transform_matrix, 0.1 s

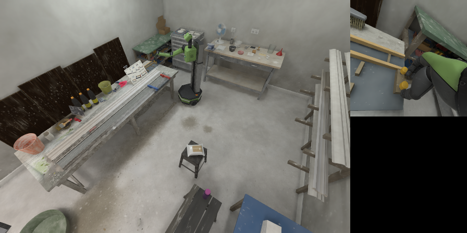R 564 -589 788, -1 0 -100, 29 -96 -1, 39, tips 15 20 125, 21 74 125, 4 74 125, -12 74 122. Base. Camera 1080 2319 2388, -19 -62 -76, -94 33 -4
matrix: 0.958 0.285 -0.009 0.564 0.285 -0.959 0.003 -0.589 -0.008 -0.006 -1.000 0.788; gripper: 0.039; thumb: 0.015 0.020 0.125; index: 0.021 0.074 0.125; middle: 0.004 0.074 0.125; ring: -0.012 0.074 0.122
base: 0.000 0.000 0.000

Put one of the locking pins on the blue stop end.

matrix: 0.954 0.301 -0.004 0.564 0.301 -0.954 0.001 -0.590 -0.004 -0.002 -1.000 0.772; thumb: 0.015 0.019 0.125
